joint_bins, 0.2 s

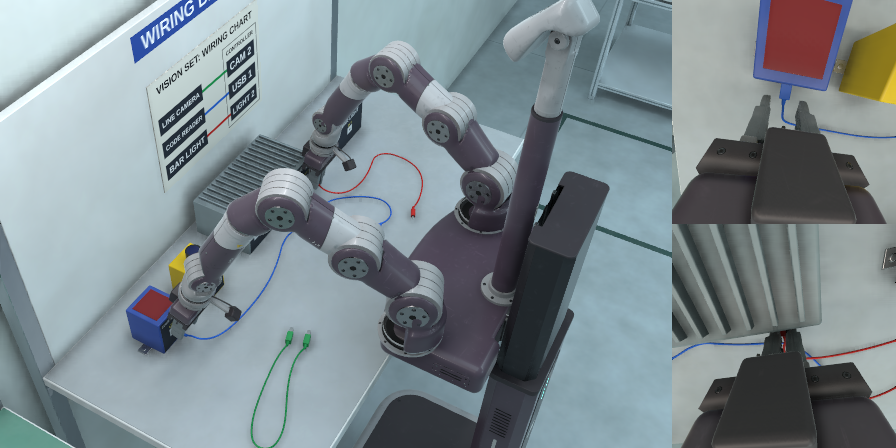R joints 5 46 3 100 2 21 -8, 524 -226 873, 17 0 -99, 1 -100 0, 11. L joints 21 46 -6 109 27 14 -46, 515 340 903, 32 1 -95, 1 -100 0, 38. Torso joints 701. Base. Camera -277 1141 2312, 33 -62 -71, -87 -49 2

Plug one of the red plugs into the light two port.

128 130 127 124 129 130 127 0 128 129 128 127 127 128 129 103 128 128 128 128
